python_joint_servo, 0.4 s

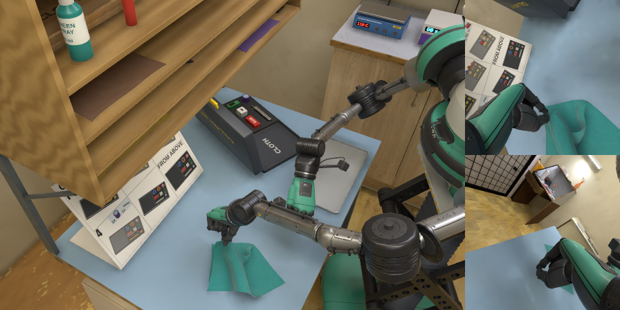R joints 36 24 -56 101 61 -56 -42, 406 81 876, 18 16 -97, -2 99 16, 0, tips 14 39 123, 18 50 125, 6 43 71, -10 40 63, -21 39 57. L joints 87 32 -108 70 88 -38 -23, 609 142 874, 14 28 -95, -51 84 17, 0, tips 15 -39 125, 17 -52 126, 6 -45 63, -10 -43 56, -22 -42 51. Torso joints 320. Base. Camera 536 775 1846, 6 -70 -71, -100 -8 0
right.servo_j([0.630, 0.416, -0.981, 1.758, 1.063, -0.981, -0.736])
right.gripper.move(0.000)
right.move_thumb(0.014, 0.039, 0.123)
right.move_index(0.018, 0.050, 0.125)
right.move_middle(0.006, 0.043, 0.071)
right.move_ring(-0.010, 0.040, 0.063)
right.move_little(-0.021, 0.039, 0.057)
left.servo_j([1.510, 0.554, -1.884, 1.226, 1.533, -0.660, -0.410])
left.gripper.move(0.000)
left.move_thumb(0.015, -0.039, 0.125)
left.move_index(0.017, -0.052, 0.126)
left.move_middle(0.006, -0.045, 0.063)
left.move_ring(-0.010, -0.043, 0.056)
left.move_little(-0.022, -0.042, 0.051)
torso.move(0.320)
base.move(0.000, 0.000, 0.000)

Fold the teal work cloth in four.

right.servo_j([0.521, 0.521, -0.862, 1.650, 1.431, -0.875, -1.113])
right.move_thumb(0.014, 0.043, 0.122)
right.move_index(0.019, 0.050, 0.125)
right.move_middle(0.006, 0.044, 0.069)
right.move_ring(-0.010, 0.041, 0.061)
right.move_little(-0.021, 0.040, 0.056)
left.servo_j([1.472, 0.236, -1.954, 0.914, 1.511, -0.763, -0.371])
left.move_thumb(0.017, -0.059, 0.116)
left.move_index(0.021, -0.029, 0.116)
left.move_little(-0.021, -0.041, 0.051)
